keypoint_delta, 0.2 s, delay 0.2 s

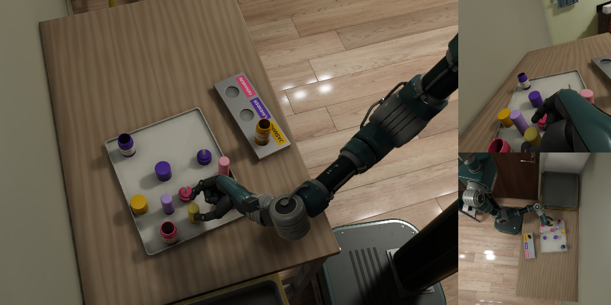R -50 993 384, -79 57 -20, -24 0 97, 19, tips 15 23 124, 15 70 125, 7 44 73, -10 40 65, -21 39 59. Camera 1896, 2 89 46, 100 -2 0

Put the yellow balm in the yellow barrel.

R497513499501499496499499505t500498500i500503500m500500500r500500500l500500501
